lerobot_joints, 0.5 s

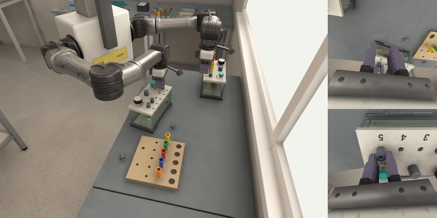R joints 96 5 -94 112 -86 85 -102, 352 86 152, 1 0 -100, 47 -88 1, 17. L joints 97 42 -81 101 98 -103 -91, 520 200 259, 0 0 -100, 48 -88 0, 26. Torso joints 320. Base. Camera 928 -518 739, -50 55 -67, 74 68 1
{"right_j1.pos": 96.0, "right_j2.pos": 4.5, "right_j3.pos": -94.3, "right_j4.pos": 111.7, "right_j5.pos": -86.2, "right_j6.pos": 84.7, "right_j7.pos": -101.6, "right_grip.pos": 19, "left_j1.pos": 96.7, "left_j2.pos": 41.7, "left_j3.pos": -80.8, "left_j4.pos": 100.9, "left_j5.pos": 97.8, "left_j6.pos": -102.5, "left_j7.pos": -90.8, "left_grip.pos": 27, "t1.pos": 319.6, "forward.pos": 0.0, "left.pos": 0.0, "turn_left.pos": 0.0}

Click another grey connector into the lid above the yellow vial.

{"right_j1.pos": 94.3, "right_j2.pos": 4.5, "right_j3.pos": -95.7, "right_j4.pos": 111.5, "right_j5.pos": -87.9, "right_j6.pos": 83.4, "right_j7.pos": -101.6, "right_grip.pos": 0, "left_j1.pos": 96.7, "left_j2.pos": 41.8, "left_j3.pos": -80.7, "left_j4.pos": 101.0, "left_j5.pos": 97.9, "left_j6.pos": -102.6, "left_j7.pos": -90.7, "left_grip.pos": 27, "t1.pos": 319.1, "forward.pos": 0.0, "left.pos": 0.0, "turn_left.pos": 0.0}
